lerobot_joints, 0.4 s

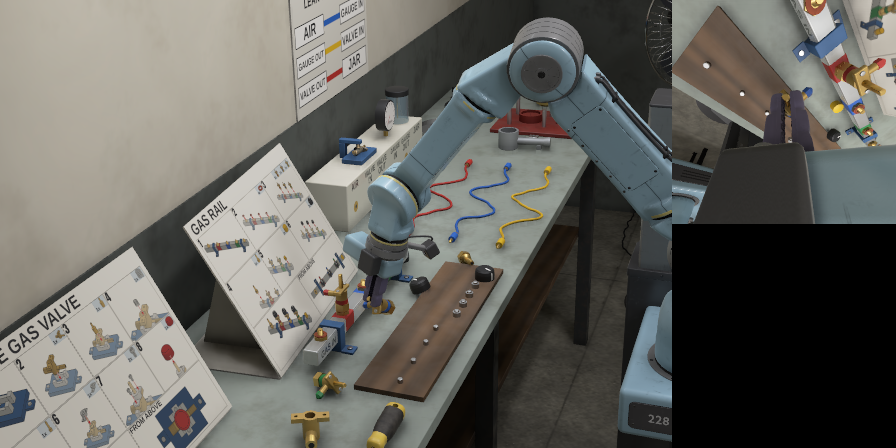R joints 70 34 -15 110 15 29 -84, 138 -520 118, 5 -24 -97, -42 -88 20, 7. Torso joints 529. Base. Camera 1588 69 925, -84 -38 -39, -39 92 -5
{"j1.pos": 70.5, "j2.pos": 34.0, "j3.pos": -15.2, "j4.pos": 109.8, "j5.pos": 15.3, "j6.pos": 28.6, "j7.pos": -84.2, "grip.pos": 9, "t1.pos": 529.2, "forward.pos": 0.0, "left.pos": 0.0, "turn_left.pos": 0.0}

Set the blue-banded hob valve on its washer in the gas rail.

{"j1.pos": 94.5, "j2.pos": 30.4, "j3.pos": 1.4, "j4.pos": 114.0, "j5.pos": 42.3, "j6.pos": 26.5, "j7.pos": -115.5, "grip.pos": 0, "t1.pos": 529.6, "forward.pos": 0.0, "left.pos": 0.0, "turn_left.pos": 0.0}
